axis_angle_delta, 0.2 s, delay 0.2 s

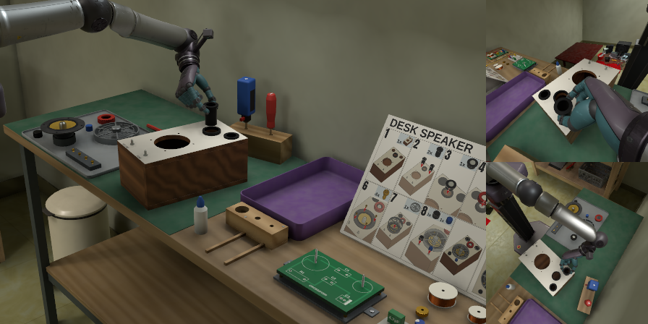R 667 -184 178, 21 -65 -73, -95 -31 1, 17, tips 15 24 124, 15 65 125, 7 46 63, -10 42 56, -22 42 51. Base. Camera -424 -1495 821, 62 66 -43, 73 -68 1

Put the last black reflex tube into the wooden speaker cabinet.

position: 0.0 0.0 -0.4; gripper: 0.1; thumb: 0.1 1.9 -0.5; index: 0.2 -1.8 -0.6; middle: 0.0 -0.1 0.1; ring: 0.0 0.0 0.0; little: 0.0 0.0 0.0
base: 0.0 0.0 0.0
